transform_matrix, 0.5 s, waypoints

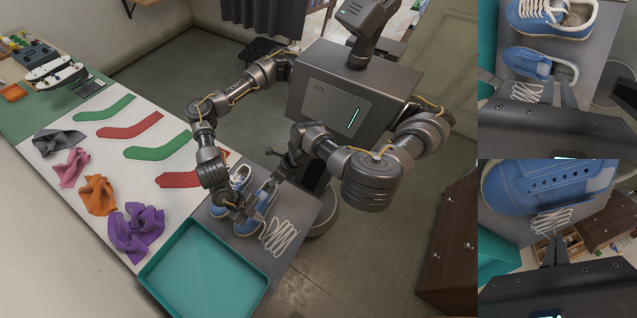R 528 1 125, -28 56 -78, -95 -7 29, 1. L 383 -47 140, 27 -24 -93, -96 -7 -26, 14. Base. Camera 767 148 920, -41 -39 -83, -65 76 -4
right matrix: -0.112 -0.954 -0.277 0.528 -0.824 -0.067 0.563 0.001 -0.556 0.291 -0.779 0.125; gripper: 0.001
left matrix: 0.002 -0.962 0.271 0.383 -0.968 -0.070 -0.240 -0.047 0.250 -0.262 -0.932 0.140; gripper: 0.014
base: 0.000 0.000 0.000

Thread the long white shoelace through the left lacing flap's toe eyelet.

right matrix: -0.111 -0.955 -0.276 0.529 -0.824 -0.067 0.563 -0.003 -0.556 0.290 -0.779 0.099; gripper: 0.000
left matrix: 0.005 -0.963 0.271 0.383 -0.968 -0.072 -0.240 -0.047 0.250 -0.261 -0.932 0.140
